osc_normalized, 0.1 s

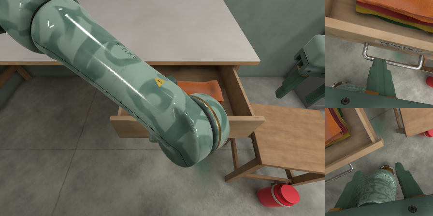R 449 -296 913, 9 0 -100, -24 -97 -3, 53. L 415 -31 810, 44 1 -90, 1 -100 -1, 0. Base. Head 0 54. Camera 237 -1 1159, 58 0 -81, 0 -100 0

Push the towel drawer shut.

[0.007, -0.021, 0.009, -0.010, -0.012, -0.009, 0.04, 0.037, -0.045, -0.073, -0.001, -0.099, 0.004, 1.00, 0.000, 0.000, 0.000, 0.000, 0.000]
